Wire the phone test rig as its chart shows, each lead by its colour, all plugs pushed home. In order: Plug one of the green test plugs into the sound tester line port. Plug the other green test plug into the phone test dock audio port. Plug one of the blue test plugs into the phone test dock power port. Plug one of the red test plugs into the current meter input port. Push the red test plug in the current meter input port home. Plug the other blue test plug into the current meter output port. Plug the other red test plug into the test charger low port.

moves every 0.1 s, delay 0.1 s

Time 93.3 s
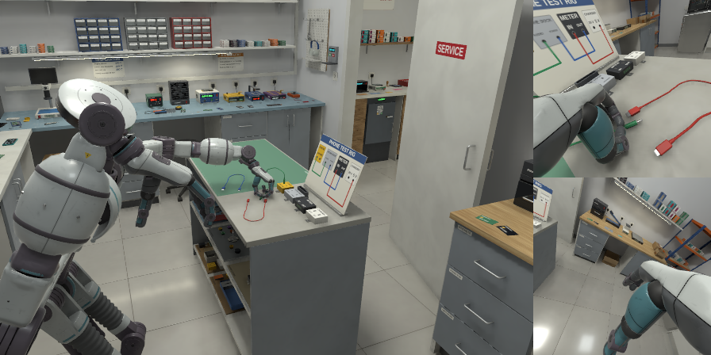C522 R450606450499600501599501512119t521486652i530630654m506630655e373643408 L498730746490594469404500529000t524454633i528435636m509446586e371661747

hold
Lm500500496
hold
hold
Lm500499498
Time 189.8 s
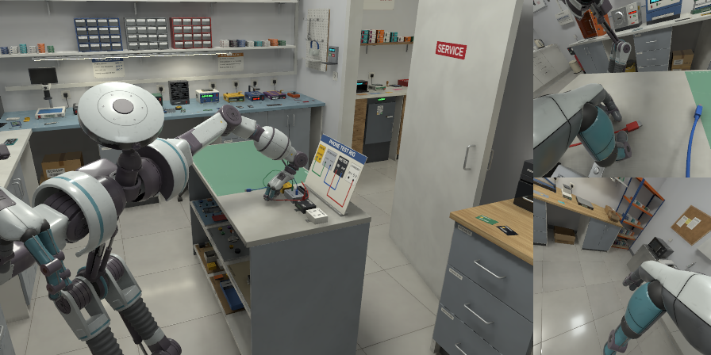C522 R398606399500600501591501459119t521486652i530630654m506630655e310643402 L508728736476596517557500582011t524464633i526419635m508446592e455617714

L500501501
L499503501
L499504501
L499504500
L500504500
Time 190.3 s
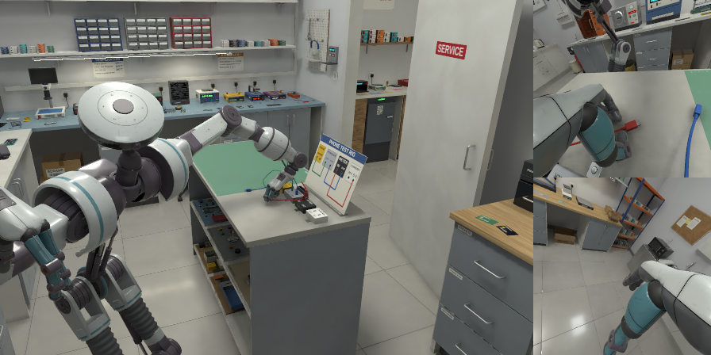C522 R398606399500600501591501459119t521486652i530630654m506630655e310643402 L508729737476596517557500582011t524464633i526419635m508446592e455618714

L500505500
L500506500
L500506500
L500500500t500502500
Lt500499500i500503500m500500499
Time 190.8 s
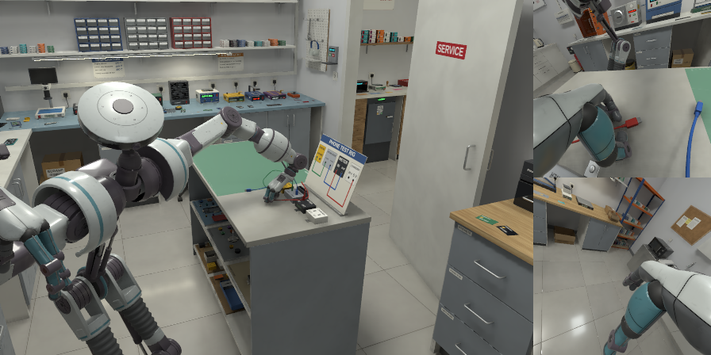C522 R398606399500600501591501459119t521486652i530630654m506630655e310643402 L508731737476596517557499582011t524464633i526419635m508446592e455619714

Lt500495498i501505498m500500496
Lt500492497i501508497
Lt500493498m500500496
Lm501500496
Lt500506503i499497503m500500503
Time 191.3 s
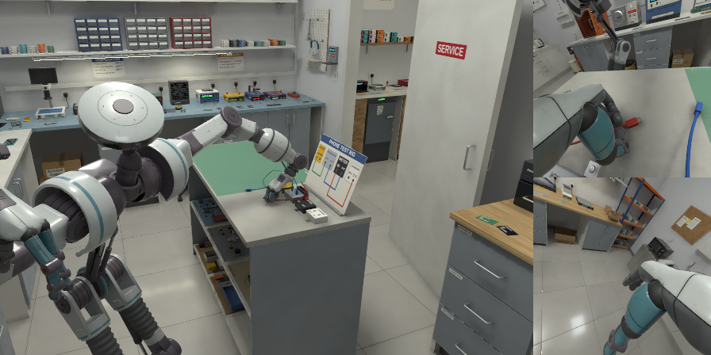C522 R398606399500600501591501459119t521486652i530630654m506630655e310643402 L508731737476596517557500582000t524456630i527427632m508446587e455619714

L499500500t500503503i500500503m500500506
L497499500t500499502i500502502
L497499500t500495501i501504501
L498501500t499495500i500505500
Lt499495500i500505500
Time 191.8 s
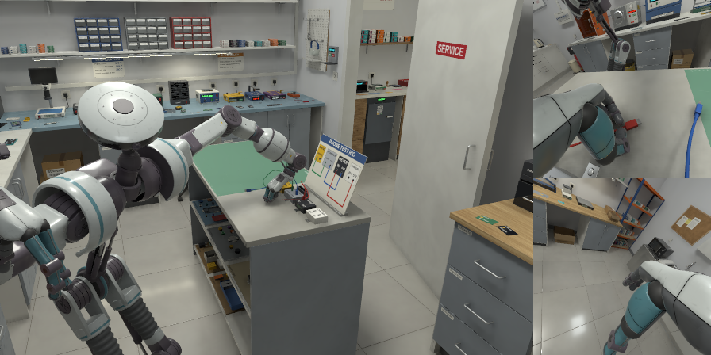C522 R398606399500600501591501459119t521486652i530630654m506630655e310643402 L507731737476596517557499582000t524455633i527430636m508446592e455618714

Lt500496500i501505500
Lt500497500
Lt500501500i500501500
Lt500497499i500504498m500500499
Lm500500497
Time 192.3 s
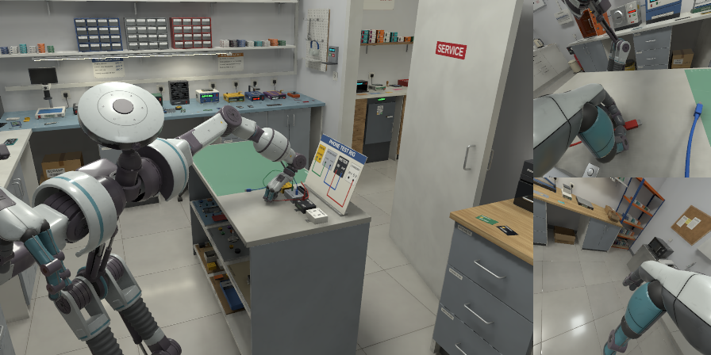C522 R398606399500600501591501459119t521486652i530630654m506630655e310643402 L507731737476596517557500582000t524453633i528433636m509446592e455618714

hold
Li501504498m500500497
hold
Lm500500498
L500499500
L500496500
L500490501t501496498
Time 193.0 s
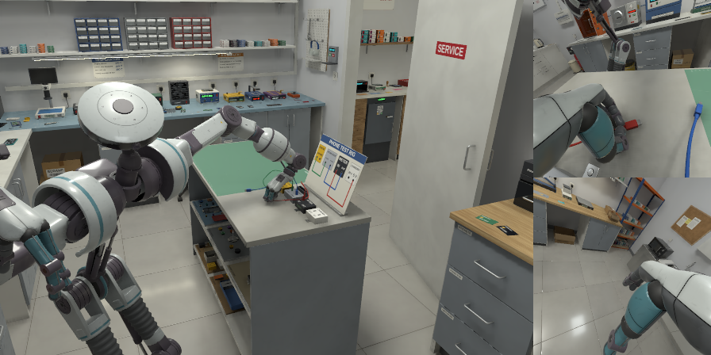C522 R398606399500600501591501459119t521486652i530630654m506630655e310643402 L507730737476596517557500582000t524453633i528434636m509446588e455617714

L499486501i501504498m500500498
L498486501t501495497i501505497m500500496
L497489502
L498493502m500500496
Lm500500496
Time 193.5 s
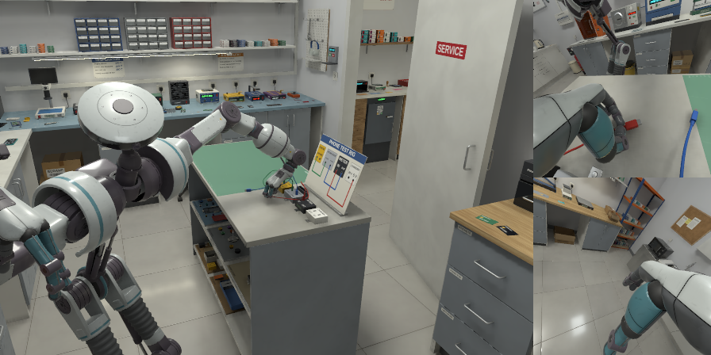C522 R398606399500600501591501459119t521486652i530630654m506630655e310643402 L506724738476596517557499582000t524453633i528434636m509446584e454612714

hold
Lm500499497
hold
L499500501
L497500503
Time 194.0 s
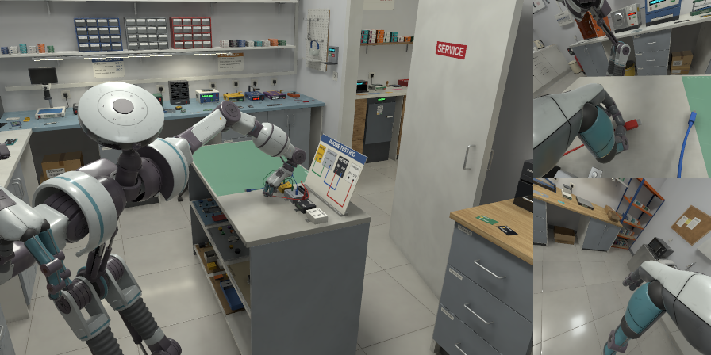C522 R398606399500600501591501459119t521486652i530630654m506630655e310643402 L506724738476596517557500582000t524453633i528434636m509445579e454612714

L496500504
L495500504
L495500504
L496500504
L496499504
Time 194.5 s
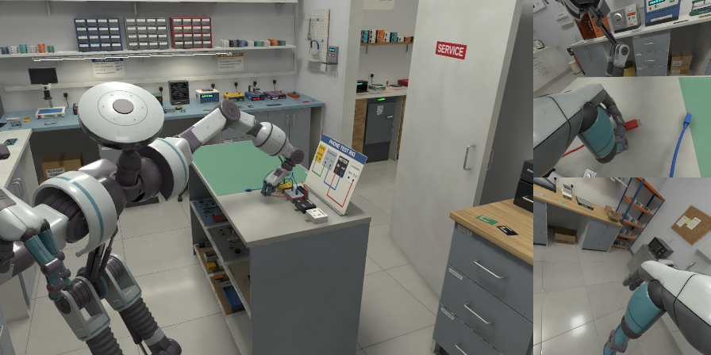C522 R398606399500600501591501459119t521486652i530630654m506630655e310643402 L503724740476596517557500582000t524453633i528434636m509445579e453611714

L496499504
L495500504
L495500504
L495500504
L496500504
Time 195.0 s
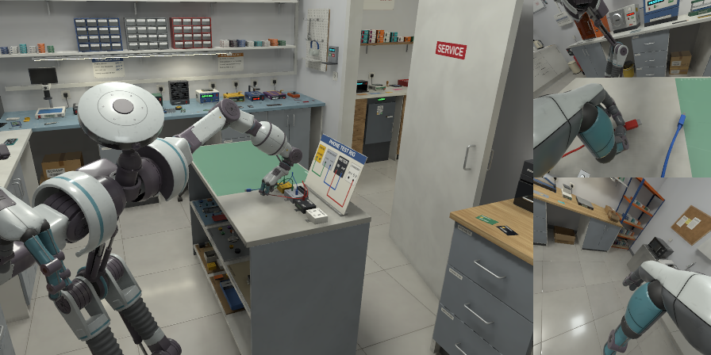C522 R398606399500600501591501459119t521486652i530630654m506630655e310643402 L501724742476596517557499582000t524453633i528434636m509445579e453610713

L496500503
L496500503
L495500504
L495500504
L497500503
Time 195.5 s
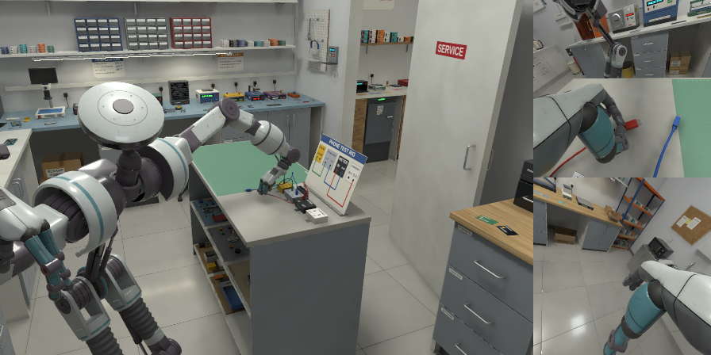C522 R398606399500600501591501459119t521486652i530630654m506630655e310643402 L499724744476596517557500582000t524453633i528434636m509445579e452609713

L499500501
hold
hold
L499501496500497500500
L498502492500493500500
L496504487500488500500
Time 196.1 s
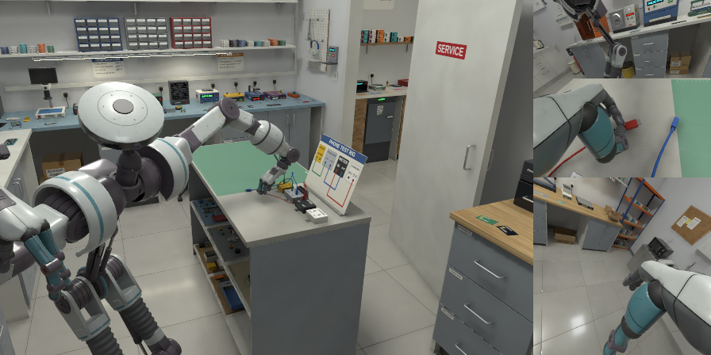C522 R398606399500600501591501459119t521486652i530630654m506630655e310643402 L498725743475596516553499585000t524453633i528434636m509445579e452608713

L495505483500486500500
L494507482500485500500t501494498i501506497
L495509483499485500500t501493497i501507496
L496510487499489500500t501492496i501508495
L498510492500493499500t501490495i501510494
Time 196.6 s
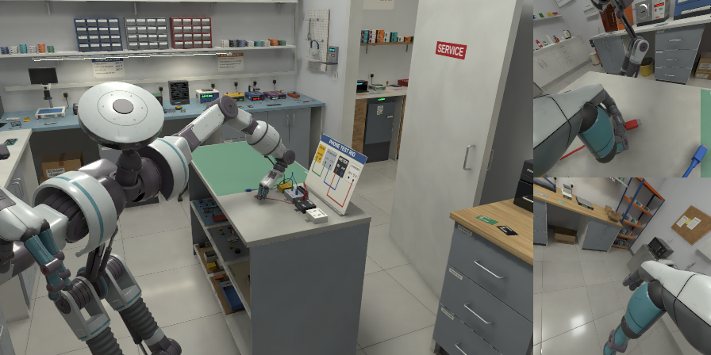C522 R398606399500600501591501459119t521486652i530630654m506630655e310643402 L496728734472595510532500595000t524452633i528434636m509445579e451606713

Lt502492496i502509495
L499502499t501495497i501506497
L500500500499500500500
hold
hold
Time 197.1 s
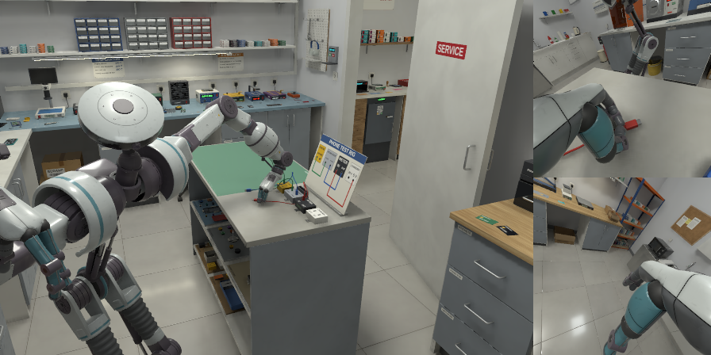C522 R398606399500600501591501459119t521486652i530630654m506630655e310643402 L495730733472596508528500596000t524453633i528434636m509445579e450606714

hold
Lt501498498i501501498m500500503
Lt500504500i499493499m500502508
Lt500509501i498488500m500501509
Lt500509501i498488501m500500508
Lm500500503
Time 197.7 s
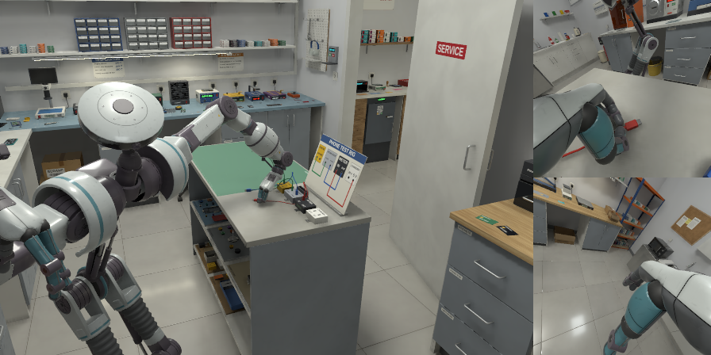C522 R398606399500600501591501459119t521486652i530630654m506630655e310643402 L495730733472596508528500596002t524458633i527425635m509446587e450606714

Li500498500m500500505
hold
L500497499
L503486498
L506474496500498499500
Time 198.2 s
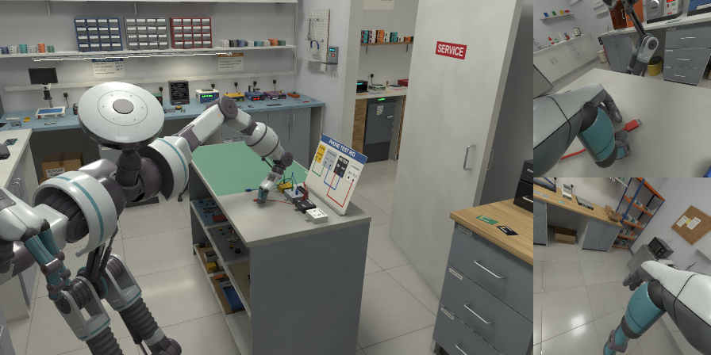C522 R398606399500600501591501459119t521486652i530630654m506630655e310643402 L495728733472596508528500596008t524462633i526421636m509446593e450605713

L510467494499491493500
L513468492498484487500
L514472491498479483500e468469501
L513478491498478481500
L513481491499477481500
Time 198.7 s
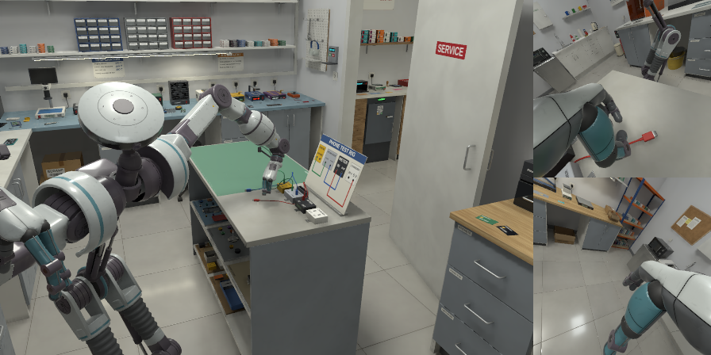C522 R398606399500600501591501459119t521486652i530630654m506630655e310643402 L502714728489599502504498600008t524462633i526421636m509446593e438589712

L514483491501477481500
L515485490503477481500
L514486489505477481500
L514487488506477481500
L515488488508477482500
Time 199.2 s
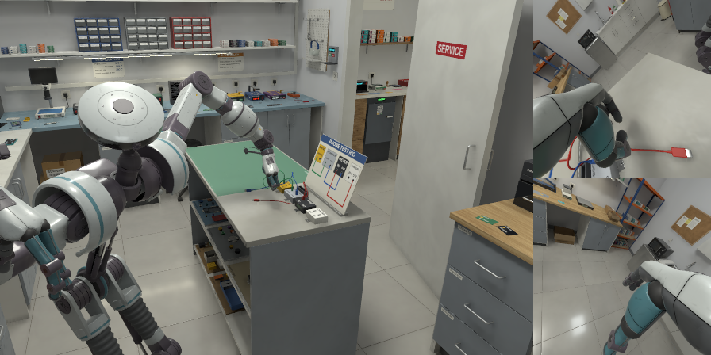C522 R398606399500600501591501459119t521486652i530630654m506630655e310643402 L513705723523597512458499591008t524462633i526421636m509446593e416576711

L516489488509477483500
L516490488510477483500
L517492487512477484500
L517493487513477486500
L518493487515478487500
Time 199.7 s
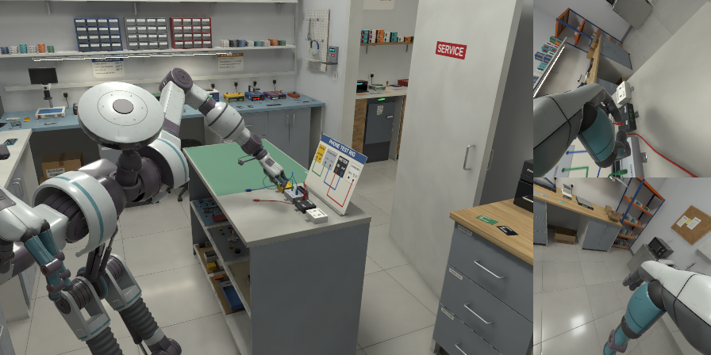C522 R398606399500600501591501459119t521486652i530630654m506630655e310643402 L521700718537584539427500568008t524462633i526421636m509446593e397579714

L520494487516478488500e497533516
L521495487516477490500e518532515
L522495488517477491500
L523496488519477493500
L524496489519477494500
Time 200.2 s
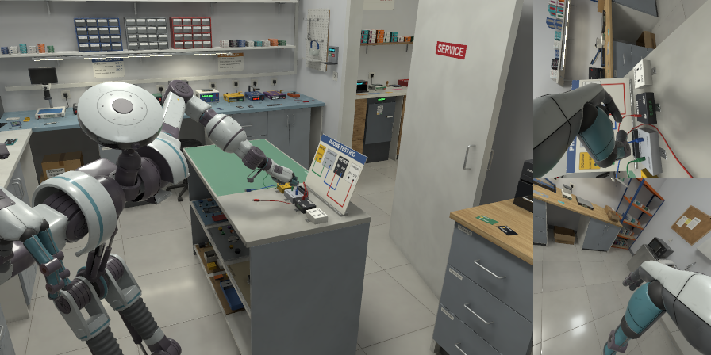C522 R398606399500600501591501459119t521486652i530630654m506630655e310643402 L531695714527563573406501533008t524462633i526421636m509446593e409596721

L524498489519476496500
L525499490520476497500
L526501491520476499500
L526502493520476501500
L527505495520476503500
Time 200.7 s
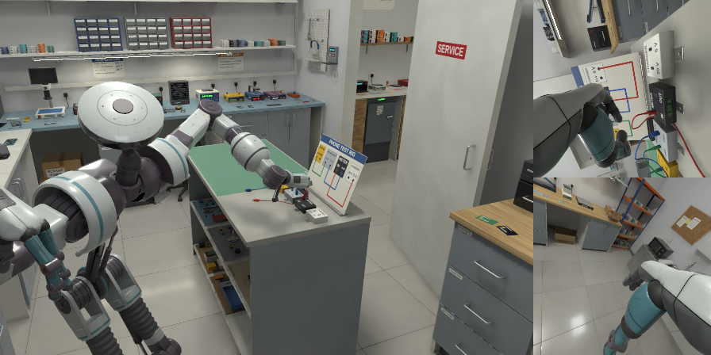C522 R398606399500600501591501459119t521486652i530630654m506630655e310643402 L542693711493534594400503491008t524462633i526421636m509446593e444622720

L527508497519477504500
L524511500513484504500
L519512503507492502500
L510506503
L503502501502500500500
